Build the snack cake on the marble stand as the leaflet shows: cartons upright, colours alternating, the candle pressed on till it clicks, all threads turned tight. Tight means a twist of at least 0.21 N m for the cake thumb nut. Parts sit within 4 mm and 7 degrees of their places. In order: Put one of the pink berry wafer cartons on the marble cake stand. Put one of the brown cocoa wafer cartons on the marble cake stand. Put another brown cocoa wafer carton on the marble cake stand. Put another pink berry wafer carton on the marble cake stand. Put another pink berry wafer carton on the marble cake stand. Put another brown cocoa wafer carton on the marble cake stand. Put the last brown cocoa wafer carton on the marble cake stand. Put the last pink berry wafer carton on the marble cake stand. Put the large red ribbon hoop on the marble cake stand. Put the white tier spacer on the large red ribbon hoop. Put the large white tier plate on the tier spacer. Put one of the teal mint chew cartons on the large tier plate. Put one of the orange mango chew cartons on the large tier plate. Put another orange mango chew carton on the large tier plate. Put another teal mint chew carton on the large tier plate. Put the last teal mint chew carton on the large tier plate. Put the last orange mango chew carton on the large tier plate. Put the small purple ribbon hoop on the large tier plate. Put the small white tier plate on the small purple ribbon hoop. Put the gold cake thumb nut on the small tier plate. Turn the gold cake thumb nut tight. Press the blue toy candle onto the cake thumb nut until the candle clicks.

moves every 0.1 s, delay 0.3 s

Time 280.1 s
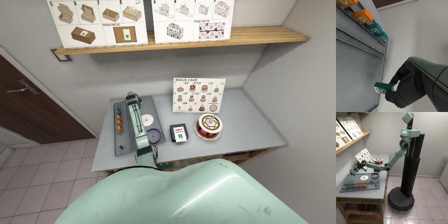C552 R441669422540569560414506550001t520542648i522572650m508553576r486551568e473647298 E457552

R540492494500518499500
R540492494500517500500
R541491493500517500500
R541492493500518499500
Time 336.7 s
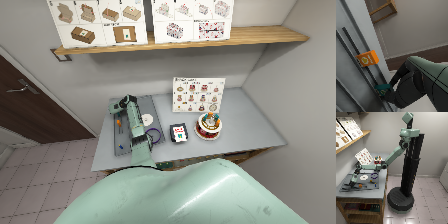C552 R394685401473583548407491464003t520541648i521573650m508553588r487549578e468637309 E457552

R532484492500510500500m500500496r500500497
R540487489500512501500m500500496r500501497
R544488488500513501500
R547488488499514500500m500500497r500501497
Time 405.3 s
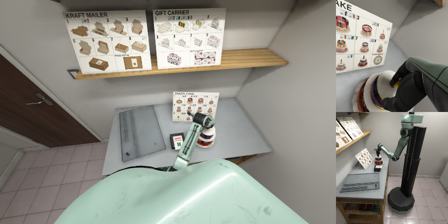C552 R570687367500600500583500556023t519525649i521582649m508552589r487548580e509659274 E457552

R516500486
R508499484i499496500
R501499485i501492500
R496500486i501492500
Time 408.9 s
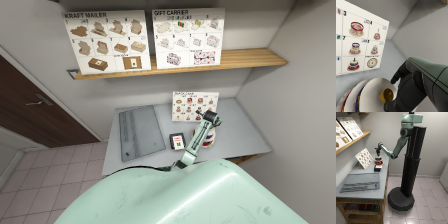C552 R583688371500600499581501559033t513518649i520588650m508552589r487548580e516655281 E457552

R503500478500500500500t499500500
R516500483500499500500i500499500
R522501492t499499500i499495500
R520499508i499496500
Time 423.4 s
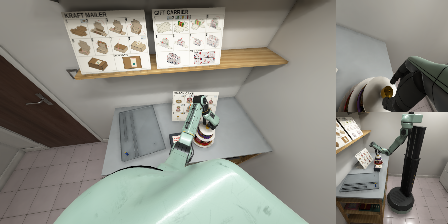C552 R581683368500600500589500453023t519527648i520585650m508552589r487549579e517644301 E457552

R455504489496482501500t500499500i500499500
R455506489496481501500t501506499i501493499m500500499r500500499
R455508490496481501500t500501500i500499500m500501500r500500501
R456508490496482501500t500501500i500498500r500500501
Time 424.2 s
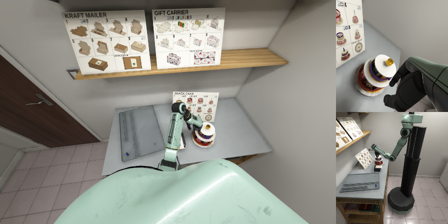C552 R546682360501600490600499502014t520532648i521578650m508553589r487549580e501656283 E457552

R455508489496481500500
R456508490496481500500
R455509490496482499500
R455509490496482499500
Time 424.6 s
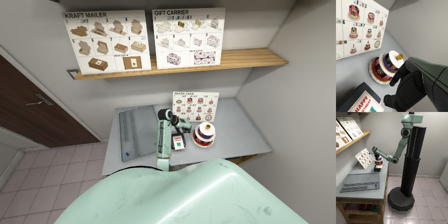C552 R526685355506599485596499530015t520532648i520580650m508552590r487549580e494660272 E457552

R455509490497482499500
R455509489497482499500
R455509489497482499500
R454509489497482499500
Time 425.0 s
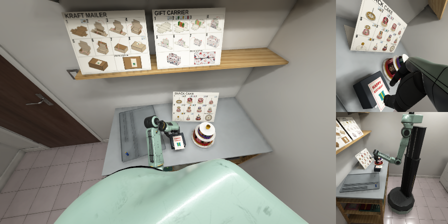C552 R506689350513597482583499555015t520532648i520580650m508552590r487549580e490663262 E457552

R454510489497482499500
R454510490497481498500
R455510489497481498500
R455510489498482498500
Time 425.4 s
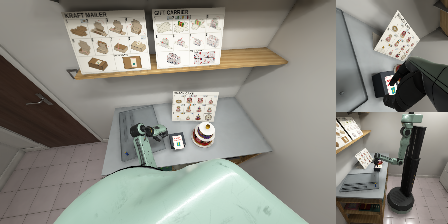C552 R487693345522596483565499576015t520532648i520580650m508552590r487549580e489664254 E457552

R454510489498482498500
R455510489498482498500
R455511489498482498500
R454511489499482497500
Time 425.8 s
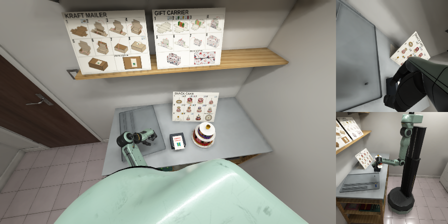C552 R467697340532594487540499592015t520532648i520580650m508552590r487549580e489664251 E457552

R454511489499482497500
R454511488499481498500
R454512488499481498500
R455513488500482498500
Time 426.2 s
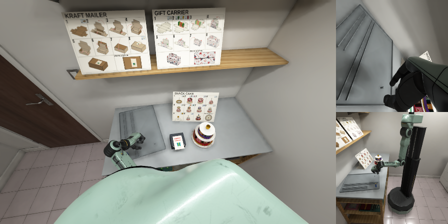C552 R447701335540592495513499599015t520532648i520580650m508552590r487549580e487664250 E457552

R456514488500482497500
R461515490500484498500
R469515492500487499500
R483510496500493500500
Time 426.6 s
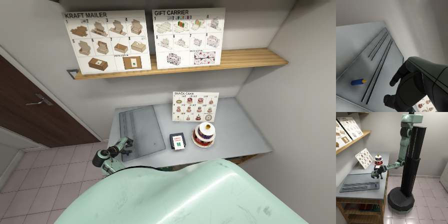C552 R428706330544589507485500599015t520532648i520580650m508552590r487549580e483664251 E457552

R494504499
hold
hold
hold
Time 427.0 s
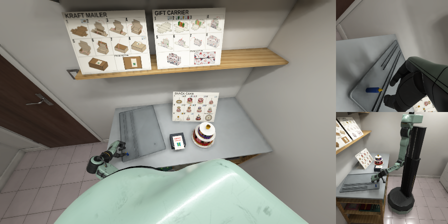C552 R417711328545588515469500595015t520532648i520580650m508552590r487549580e480663251 E457552

hold
R500500501
hold
R499500501
hold
R500500500
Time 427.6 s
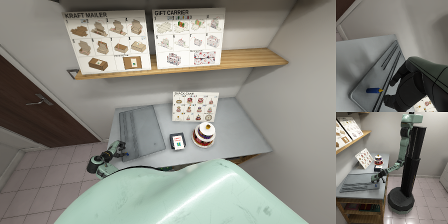C552 R417711328545588514470500595015t520532648i520580650m508552590r487549580e480663251 E457552

hold
R500508499
R500522499
R501530499
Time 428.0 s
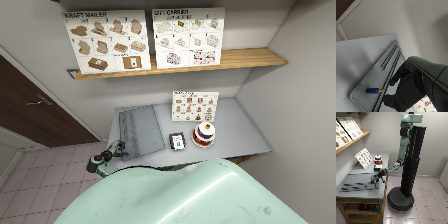C552 R417711328545588514470500595015t520532648i520580650m508552590r487549580e480663252 E457552

R501527500
R500520500
R500515500
R500510500
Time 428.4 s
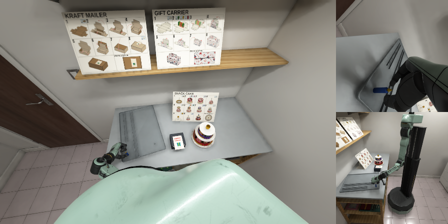C552 R417721328545588514470500595015t520532648i520580650m508552590r487549580e480663251 E457552

hold
hold
hold
Rt500503500i500498500
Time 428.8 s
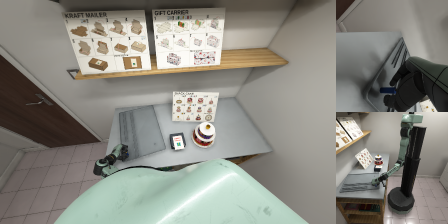C552 R417727328545588514470500595015t520532648i520580650m508552590r487549580e479663252 E457552

Rt500504500i500497500
Rt500504500i501497500
Rt500503500i501496500
Rt499503500
Rt500503500i500497500
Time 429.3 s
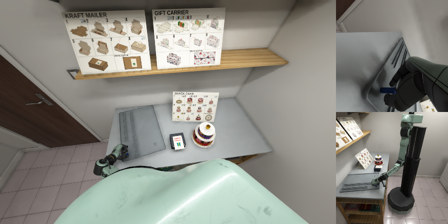C552 R417727328545588514470500595011t520535648i521578650m508552590r487549580e480663252 E457552

Rt500503500i500497500
Rt500503500i500497500
Rt500503500i500496500
Ri500497499r500500499
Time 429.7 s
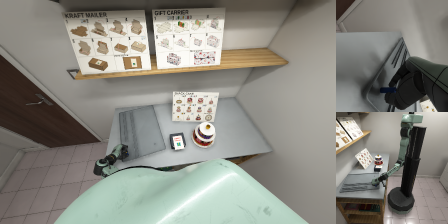C552 R417727328545588514470500595005t520539648i521574650m508552590r487549580e480663252 E457552

Rt501509497i501491497m500500497r500500497
Rt502516494i503485494m500499496r500500496
R500493500t502518494i503484494r500500496
R501479500i503483494m500500496r500500497
R510470502m500500496r500500497
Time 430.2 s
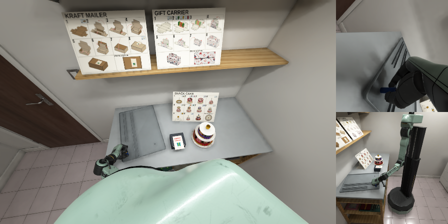C552 R417727328545588514470500595002t520540649i521571650m508552589r487549579e480663252 E457552

R526470506m500500496r500500497
R538473510m500500496r500501497
R544476511m500500496r500501497
R546479511500501499500
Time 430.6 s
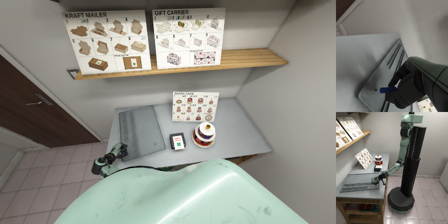C552 R419719328544588515469500595000t520542648i522571650m508552584r487549574e482663251 E457552

R546482511m500501497r500501497
R546483512501501499500
R546484512
R547484512m500501498r500501499
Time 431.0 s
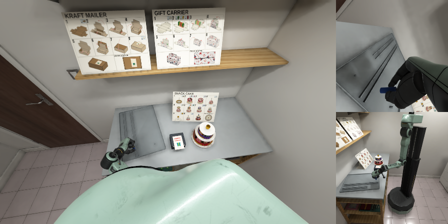C552 R437708333544589514470500595000t520542648i522571650m508552579r487550570e492664245 E457552

R547484511500501499500
R547485511
R547486512
R547486512501501499500
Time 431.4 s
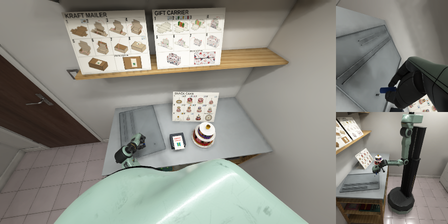C552 R457701338544589514471500596001t520542648i522571650m508553577r487551568e499664237 E457552

R547486512
R547486512
R547486512
R547486512501501499500
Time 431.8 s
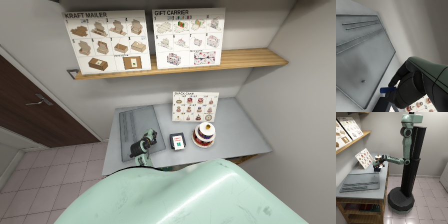C552 R478694343544589513471500596001t520542648i522571650m508554575r487552568e498663231 E457552

R548487512
R548487512500501499500
R547488512
R547488512500501499500
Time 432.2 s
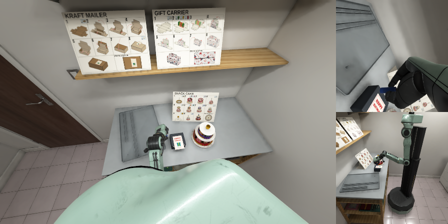C552 R500688349544589514472499596001t520542648i522571650m508554575r487552568e494663232 E457552

R548488512
R548488512
R548489512500501500500
R548489512500502500500
